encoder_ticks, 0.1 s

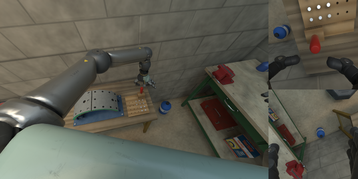R joints 134 -12 93 116 74 41 71, 358 -493 1359, 0 0 -100, 0 100 0, 126, tips 0 -75 145, 23 74 147, 0 74 147, -23 74 147. L joints 79 2 -102 51 -73 -1 56, 614 27 988, 1 -1 -100, -11 99 -1, 45, tips 0 32 129, 23 -103 129, 0 -30 131, -23 -100 131. Torso joints 938. Base. Head 10 56. Camera 126 10 1652, 55 10 -83, 17 -98 0
3568,1915,3107,3367,2895,2509,2858,126,0,-75,145,23,74,147,0,74,147,-23,74,147,2949,2071,887,2625,1219,2038,2689,45,0,32,129,23,-103,129,0,-30,131,-23,-100,131,938,0,0,2048,2161,2685

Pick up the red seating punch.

3568,1916,3108,3366,2895,2509,2859,126,0,-75,145,23,74,147,0,74,147,-23,74,147,2939,2066,882,2611,1228,2038,2680,38,0,27,129,23,-103,129,0,-26,131,-23,-102,129,938,0,0,2048,2160,2685
